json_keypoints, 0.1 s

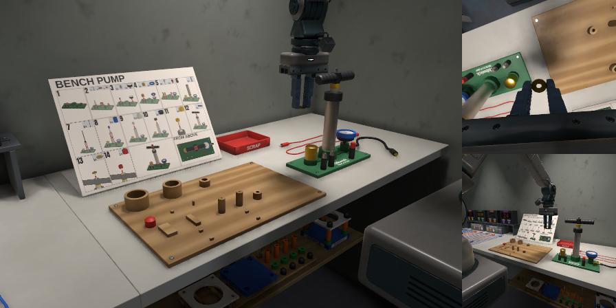R 556 -61 199, 0 1 -100, 17 99 1, 22. Base. Camera -61 591 386, 77 -54 -34, -58 -81 0
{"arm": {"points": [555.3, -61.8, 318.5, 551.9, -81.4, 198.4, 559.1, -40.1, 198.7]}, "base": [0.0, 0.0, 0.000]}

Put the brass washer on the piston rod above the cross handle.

{"arm": {"points": [552.6, -106.1, 357.4, 550.4, -124.0, 237.3, 555.8, -87.2, 237.5]}}
